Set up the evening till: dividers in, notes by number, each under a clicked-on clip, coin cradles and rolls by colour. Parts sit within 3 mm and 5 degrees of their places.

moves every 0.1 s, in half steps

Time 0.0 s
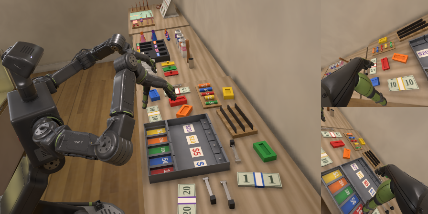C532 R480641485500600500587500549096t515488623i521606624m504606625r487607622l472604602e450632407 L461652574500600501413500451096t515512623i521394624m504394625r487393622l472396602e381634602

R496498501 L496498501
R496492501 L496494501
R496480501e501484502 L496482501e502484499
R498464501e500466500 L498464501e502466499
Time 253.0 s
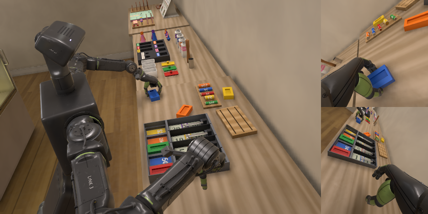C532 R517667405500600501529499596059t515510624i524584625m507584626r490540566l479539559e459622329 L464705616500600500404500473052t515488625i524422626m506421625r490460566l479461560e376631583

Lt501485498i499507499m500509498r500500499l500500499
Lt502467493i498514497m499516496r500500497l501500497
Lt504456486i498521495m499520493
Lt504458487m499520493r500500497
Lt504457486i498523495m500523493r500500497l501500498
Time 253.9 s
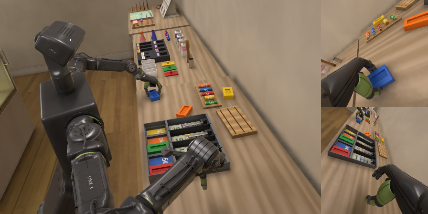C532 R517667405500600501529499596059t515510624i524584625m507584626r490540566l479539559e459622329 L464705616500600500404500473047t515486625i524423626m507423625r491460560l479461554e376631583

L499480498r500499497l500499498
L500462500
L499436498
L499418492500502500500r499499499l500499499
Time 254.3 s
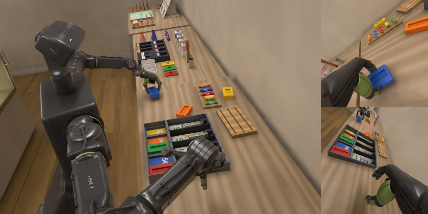C532 R517667405500600501529499596059t515510624i524584625m507584626r490540566l479539559e459622329 L464697616500600500404500473047t515486625i524423626m507423625r491459557l479460552e374629583

L502426463500512500500
L505446430500524500500
L507472406500532500500r500499499l500499499
R499498498 L507492394498536501500
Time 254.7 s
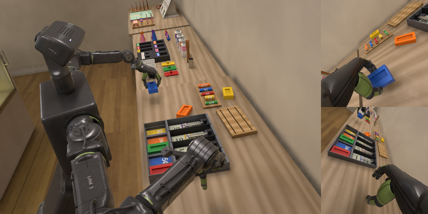C532 R517667405500600501529499596059t515510624i524584625m507584626r490540566l479539559e459622329 L465686603500600501401500488047t515486625i524423626m507423625r490458556l478459552e370625582

L507500389498538501500
L507502389500538500500
L507502389499538498500
L509502388497538499500
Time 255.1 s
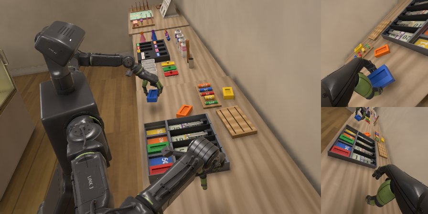C532 R517666405500600501529499596059t515510624i524584625m507584626r490540566l479539559e459622329 L467687579500600501401500517047t515486625i524423626m507423625r490458556l478458551e370625582

L509502388498538501500e524510508
L507502389500538500500e532510508
L507500389500538500500
L505502390498538501500
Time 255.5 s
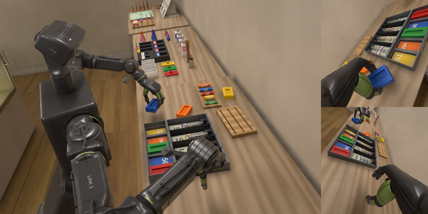C532 R517666405500600501529499596059t515510624i524584625m507584626r490540566l479539559e459622329 L469687558500600501409500541047t515486625i524423626m507423625r490458556l478458551e376628583

L507502389498538501500
L507502389498538501500
L507502389499538498500
L508500391499538498500
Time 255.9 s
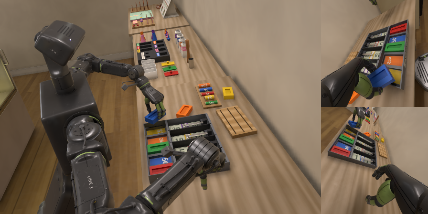C532 R517667405500600501529499596059t515510624i524584625m507584626r490540566l479539559e459622329 L471688531500600500427500568047t515486625i524423626m507423625r490458556l478458551e389635584

L507502389500538500500
L505502390500538500500e593530486
L505502390498538501500
L506500392498536501500
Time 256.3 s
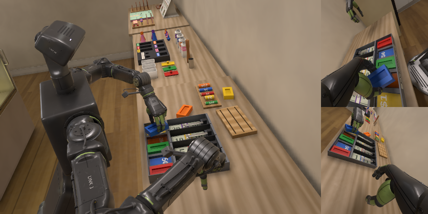C532 R517667405500600501529499596059t515510624i524584625m507584626r490540566l479539559e459622329 L473689507500600500449500586047t515486625i524423626m507423625r490458556l478458551e409642581

L505500390500536500500
L505500390499538498500
L505502396499536498500
L503502408498532501500
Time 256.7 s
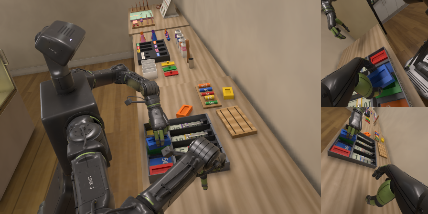C532 R517667405500600501529499596059t515510624i524584625m507584626r490540566l479539559e459622329 L475690483500600501475499597047t515486625i524423626m507423625r490458556l478458551e432648570

L502500429498524501500
L500498453499516498500
L499498479499508498500
hold
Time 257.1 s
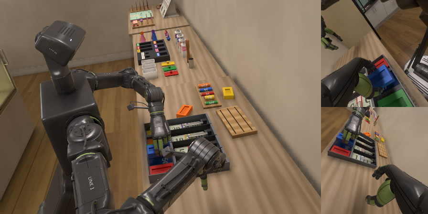C532 R517667405500600501529499596059t515510624i524584625m507584626r490540566l479539559e459622329 L476690472500600501488499599047t515486625i524423626m507423625r490458556l478458551e441650562

hold
hold
hold
hold
L496498501
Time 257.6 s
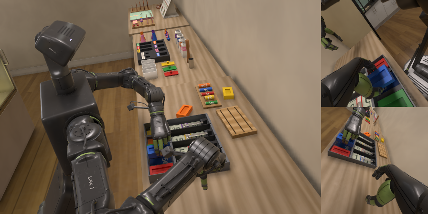C532 R517667405500600501529499596059t515510624i524584625m507584626r490540566l479539559e459622329 L476690472500600500488500599047t515486625i524423626m507423625r490458556l478458551e441650562

hold
L497498503
hold
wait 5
L496506501499502498500t503457486i499522495m498523492r500499500
